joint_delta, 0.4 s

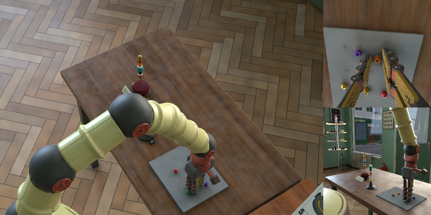R joints 24 28 33 88 1 31 -99, 553 -233 30, -1 1 -100, -96 27 1, 23. Torso joints 264. Camera -192 -575 1602, 49 33 -81, 58 -82 2

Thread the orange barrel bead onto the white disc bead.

R500501499499500501500477
